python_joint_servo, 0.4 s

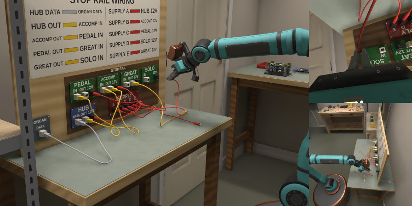R joints 25 -14 114 -21 32 27, 598 -302 1041, 60 -49 -63, 64 77 0, 11. Base. Camera 577 1347 1374, 6 -96 -27, -100 -6 1
arm.servo_j([0.443, -0.250, 1.983, -0.365, 0.565, 0.477])
arm.gripper.move(0.011)
base.move(0.000, 0.000, 0.000)

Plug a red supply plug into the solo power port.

arm.servo_j([0.493, -0.216, 1.962, -0.158, 0.502, 0.203])
arm.gripper.move(0.000)
